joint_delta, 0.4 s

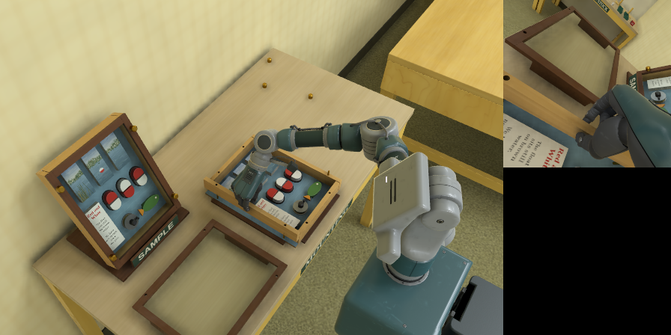R joints 63 51 -82 73 118 -61 -83, 545 -212 75, 1 3 -100, 2 100 3, 3, tips 15 33 124, 16 57 125, 6 45 63, -10 43 56, -22 42 51. Torso joints 775. Base. Camera 31 494 1326, 37 -52 -77, -81 -58 0

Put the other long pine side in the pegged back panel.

R473480506466500511472497t501513496i502488496m500500500r500499500l500500500 B500500500
